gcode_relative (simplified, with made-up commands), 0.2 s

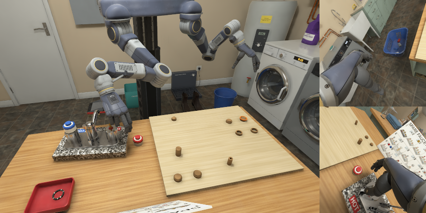R 453 -333 101, 0 0 -100, 97 23 0, 64, tips 15 7 125, 24 86 126, 6 86 125, -10 41 64, -22 40 58. L 348 424 168, 0 0 -100, -80 -60 0, 96, tips 15 12 123, 21 -106 124, 4 -106 125, -13 -107 122, -28 -104 102. Base. Camera 1005 -417 539, -76 34 -55, 42 91 -2

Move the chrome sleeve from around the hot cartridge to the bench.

T1 G91 G1 X-13.0 Y-28.3 Z11.8 A0.0 B0.0 C0.0 S63.0
T2 G91 G1 X0.1 Y-0.3 Z0.1
